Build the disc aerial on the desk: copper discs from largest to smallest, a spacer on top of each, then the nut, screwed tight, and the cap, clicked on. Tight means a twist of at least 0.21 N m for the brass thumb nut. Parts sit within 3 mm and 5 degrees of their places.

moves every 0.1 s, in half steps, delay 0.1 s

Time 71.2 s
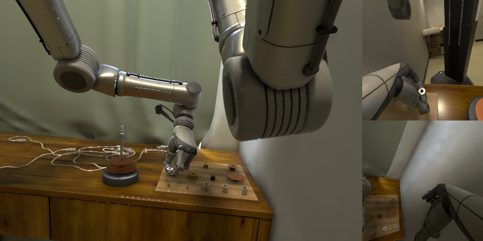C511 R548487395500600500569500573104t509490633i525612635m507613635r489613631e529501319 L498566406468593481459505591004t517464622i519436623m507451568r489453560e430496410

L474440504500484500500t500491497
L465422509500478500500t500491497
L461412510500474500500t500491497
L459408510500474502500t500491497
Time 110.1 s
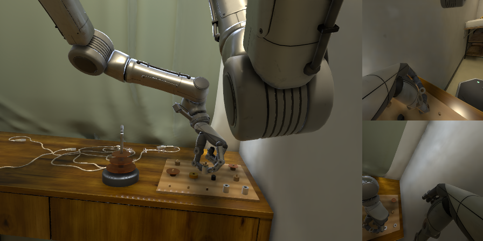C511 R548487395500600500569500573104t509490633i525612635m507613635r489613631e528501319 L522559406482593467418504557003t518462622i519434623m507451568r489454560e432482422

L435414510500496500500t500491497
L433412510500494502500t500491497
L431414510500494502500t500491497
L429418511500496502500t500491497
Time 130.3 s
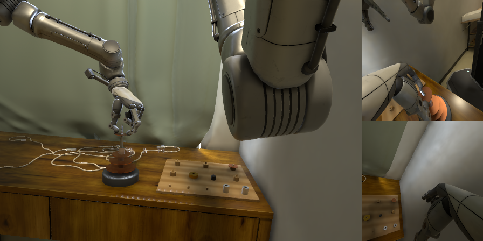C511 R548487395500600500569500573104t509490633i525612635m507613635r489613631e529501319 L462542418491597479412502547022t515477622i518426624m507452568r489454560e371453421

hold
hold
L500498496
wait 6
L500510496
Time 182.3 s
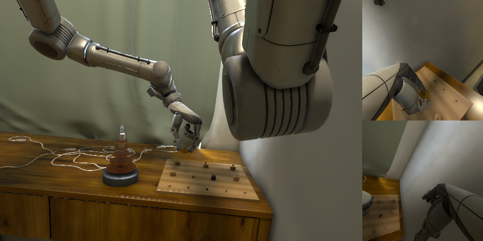C511 R548487395500600500569500573104t509490633i525612635m507613635r489613631e529501319 L506547423497599484405502532013t515470634i517431635m507451567r489453561e401469428

L437418488498508500500t500487497
L426430487498508500500t500487496
L417442488498508502500t500487496
L406462487498508502500t500487496
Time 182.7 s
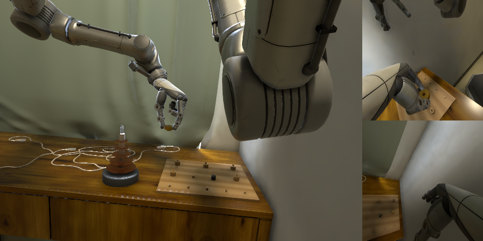C511 R548487395500600500569500573104t509490633i525612635m507613635r489613631e529501319 L491531421496599484407502537012t515470634i517431635m507451567r489453561e386455429

L402480485498508500500t500487497
L402490485498506500500t500487497
L408496486498506502500t500487497
L431502488t500487497
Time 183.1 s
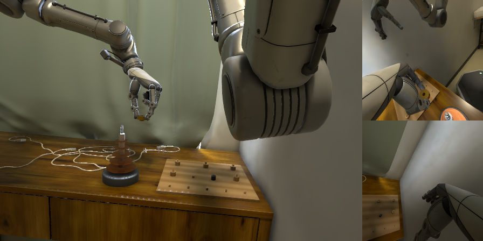C511 R548487395500600500569500573104t509490633i525612635m507613635r489613631e529501319 L470527419495599484409502542013t515470634i517431635m507451567r489453561e371442424

L455508492500504502500t500487497
L475512494t500487496
L490516497t500487496
L496514496t500487496
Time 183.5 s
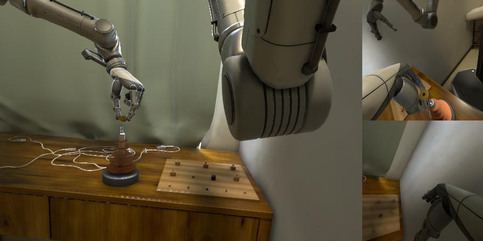C511 R548487395500600500569500573104t509490633i525612635m507613635r489613631e529501319 L461529418494599484410501544012t515470634i517431635m507451567r489453561e368440422

Lt500487497
L500498496500500500500t500487497
Lt500487497
Lt500487497
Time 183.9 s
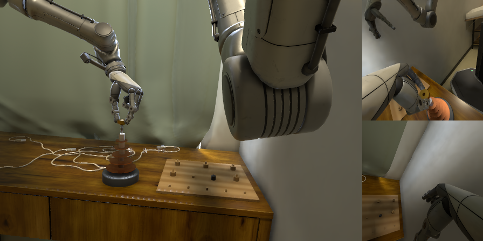C511 R548487395500600500569500573104t509490633i525612635m507613635r489613631e529501319 L461530417494599484410501544013t515470634i517431635m507451567r489453561e368440422

Lt500487497
Lt500487496
Lt500487496
Lt500487496
Lt500487497
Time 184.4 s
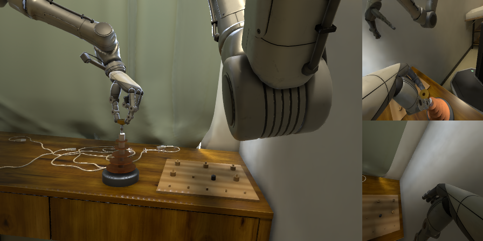C511 R548487395500600500569500573104t509490633i525612635m507613635r489613631e529501319 L461530417494599484410501544012t515470634i517431635m507451567r489453561e368440422

L500498498t500487497
L500500498t500487497
L500502498t500487497
L500504496t500487497
L500504496t499487496
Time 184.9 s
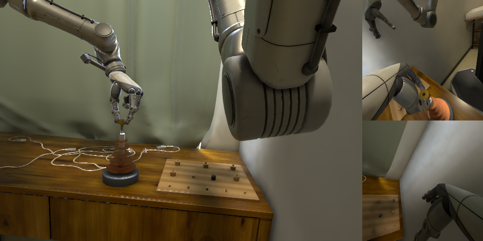C511 R548487395500600500569500573104t509490633i525612635m507613635r489613631e529501319 L461531418494599484410501544013t515470634i517431635m507451567r489453561e368441422

Lt499487496
Lt499487496
Lt499487497
Lt499487497
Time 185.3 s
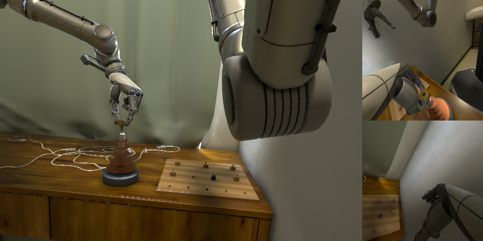C511 R548487395500600500569500573104t509490633i525612635m507613635r489613631e529501319 L461532418494599484410501544013t515470634i517431635m507451567r489453561e368441422

L500504498t499487497
L500514498t499486496
L500520496t499486496
L500520496t499486496
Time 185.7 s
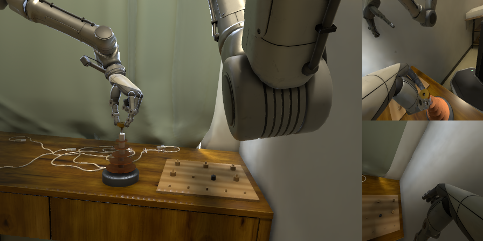C511 R548487395500600500569500573104t509490633i525612635m507613635r489613631e529501319 L461534418494599484410501544013t515470634i517431635m507451567r489453561e368443422

L500514498500510500500t499487497
L502504496500526500500t499487497
L502500496500536500500t499487497
L502500498500538500500t499487496
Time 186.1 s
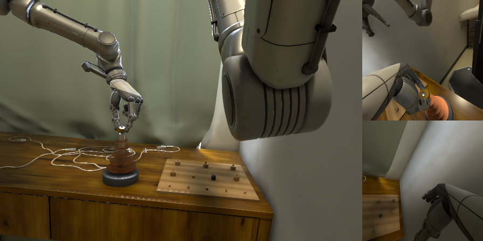C511 R548487395500600500569500573104t509490633i525612635m507613635r489613631e529501319 L461537418492599485416502555013t515470634i516431635m507451567r489453561e372447423

L502498498500538500500t499487496
L502498496500536500500t499487496e534512517
L502500496500536500500t499487497
L502500496502538502500t499487497
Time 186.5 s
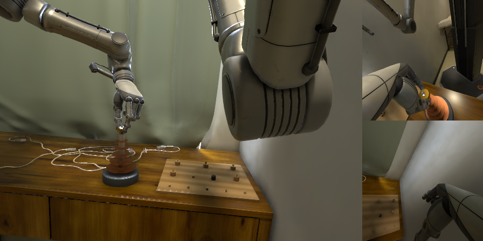C511 R548487395500600500569500573104t509490633i525612635m507613635r489613631e529501319 L461537418489599487435502576012t515470634i517431635m507451567r489453561e378450426

L502498496502538502500t499487497i502512497
L502498498500536500500t499487496
L500500498500536500500t499486496
L502500496500538502500t499487496
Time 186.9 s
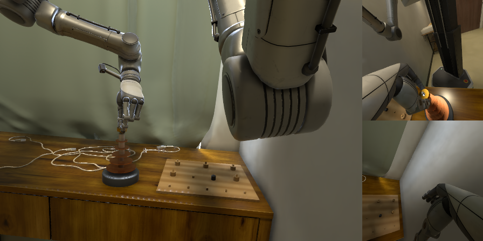C511 R548487395500600500569500573104t509490633i525612635m507613635r489613631e529501319 L461537418486599491458502591012t515469634i517430635m507451567r489453561e385453429

L502498496500526502500t499487496
L502498498500512500500t499487496
L500498498t499487497
Lt499487497
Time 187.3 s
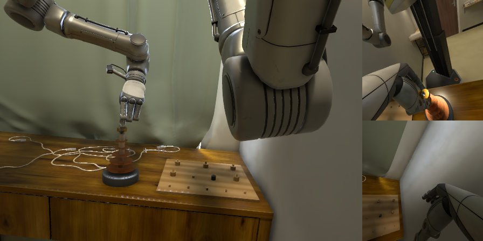C511 R548487395500600500569500573104t509490633i525612635m507613635r489613631e529501319 L461537418484599494473502596012t515469633i517430635m507451567r489453561e388454430

Lt499488497i502512497
Lt500495499i501505499
Lt500500499i499500500
Lt500501500i500499500
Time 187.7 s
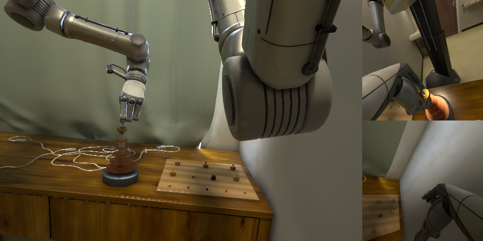C511 R548487395500600500569500573104t509490633i525612635m507613635r489613631e529501319 L461537418484599494473502596014t515471634i517429635m507451567r489453561e388454430

hold
Lt500501500i500499500
Lt500502500i500498500
Lt499506500i500494500m500501502r500501502
Lt499509500i500491500m500501506r500502505
Lt498511500i499489500m500501506r500503507
